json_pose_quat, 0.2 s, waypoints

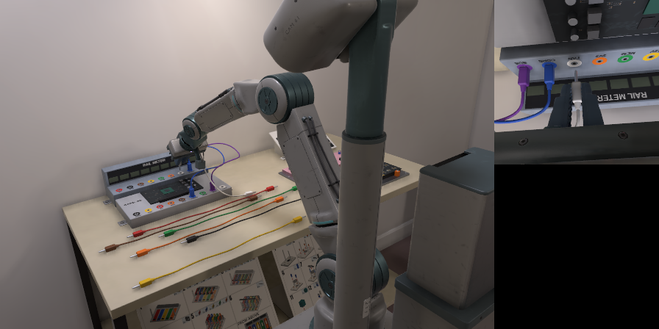R 738 63 93, 71 1 -71, -1 100 1, 11. Base. Camera -393 517 570, 78 -49 -39, -55 -84 -5
{"arm": {"position": [0.738, 0.063, 0.093], "rotation": [0.383, -0.002, 0.924, 0.003], "gripper": 0.011}, "base": [0.000, 0.000, 0.000]}

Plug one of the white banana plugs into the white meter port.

{"arm": {"position": [0.739, 0.062, 0.084], "gripper": 0.000}}
